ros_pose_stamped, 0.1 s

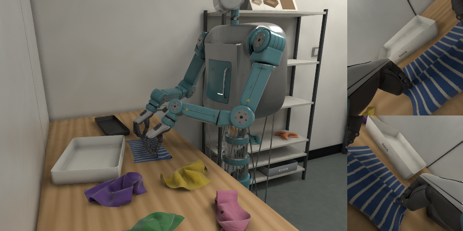R 461 -178 36, 0 0 -100, 100 0 0, 0, tips 13 42 123, 17 53 125, 3 53 124. L 466 40 35, 0 0 -100, -100 0 0, 0, tips 14 -45 122, 19 -56 125, 4 -53 124. Base. Camera 800 1097 532, -36 -89 -29, -92 38 -2
right_pose: {position: {x: 0.4614, y: -0.1777, z: 0.0357}, orientation: {x: -0.705, y: -0.709, z: 0.001, w: 0.002}}
right_gripper: {position: 0.0000}
right_thumb: {thumb_x: 0.0129, thumb_y: 0.0416, thumb_z: 0.1234}
right_index: {index_x: 0.0173, index_y: 0.0529, index_z: 0.1251}
right_middle: {middle_x: 0.0034, middle_y: 0.0526, middle_z: 0.1242}
left_pose: {position: {x: 0.4656, y: 0.0399, z: 0.0354}, orientation: {x: -0.706, y: 0.709, z: 0.001, w: 0.001}}
left_gripper: {position: 0.0000}
left_thumb: {thumb_x: 0.0140, thumb_y: -0.0446, thumb_z: 0.1222}
left_index: {index_x: 0.0190, index_y: -0.0557, index_z: 0.1251}
left_middle: {middle_x: 0.0038, middle_y: -0.0525, middle_z: 0.1236}
base: {forward: 0.0000, left: 0.0000, turn_left: 0.000}

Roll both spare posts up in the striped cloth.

right_pose: {position: {x: 0.4645, y: -0.1781, z: 0.0297}, orientation: {x: -0.705, y: -0.709, z: 0.001, w: 0.002}}
right_thumb: {thumb_x: 0.0178, thumb_y: 0.0645, thumb_z: 0.1129}
right_index: {index_x: 0.0199, index_y: 0.0364, index_z: 0.1170}
right_middle: {middle_x: 0.0047, middle_y: 0.0465, middle_z: 0.1212}
left_pose: {position: {x: 0.4679, y: 0.0399, z: 0.0294}, orientation: {x: -0.706, y: 0.708, z: 0.000, w: 0.001}}
left_thumb: {thumb_x: 0.0179, thumb_y: -0.0638, thumb_z: 0.1131}
left_index: {index_x: 0.0195, index_y: -0.0390, index_z: 0.1180}
left_middle: {middle_x: 0.0047, middle_y: -0.0486, middle_z: 0.1213}
base: {forward: -0.0001, left: 0.0001, turn_left: 0.000}
